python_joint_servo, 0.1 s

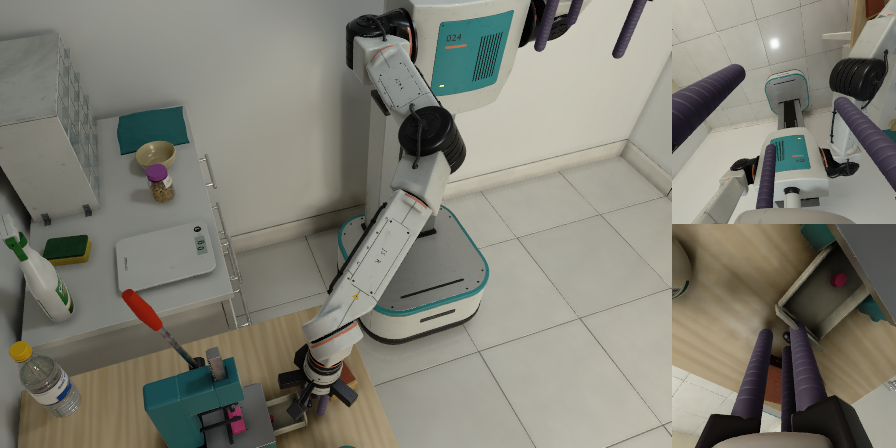R joints 92 -1 -62 60 -132 68 110, 681 -582 21, 1 -18 -98, 0 -98 18, 26. L joints 152 -1 59 59 24 -131 98, 510 -73 614, 0 0 -100, 0 -100 0, 116. Torso joints 718. Camera 1121 -681 1011, -65 22 -73, 32 95 0
right.servo_j([1.599, -0.025, -1.075, 1.048, -2.296, 1.188, 1.916])
right.gripper.move(0.026)
left.servo_j([2.661, -0.020, 1.035, 1.025, 0.419, -2.290, 1.711])
left.gripper.move(0.116)
torso.move(0.718)

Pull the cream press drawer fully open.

right.servo_j([1.618, -0.034, -1.081, 1.068, -2.304, 1.201, 1.903])
right.gripper.move(0.033)
left.servo_j([2.662, -0.018, 1.036, 1.029, 0.418, -2.288, 1.710])
